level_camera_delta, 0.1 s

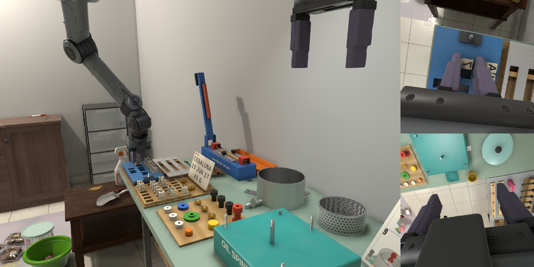R 190 -4 452, 0 100 0, 43 0 -90, 94. L -286 396 1217, -21 87 45, 90 -1 43, 24. Base. Camera 455, 0 23 97, 100 2 0

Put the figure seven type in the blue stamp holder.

L500500500500500500503 B500500500
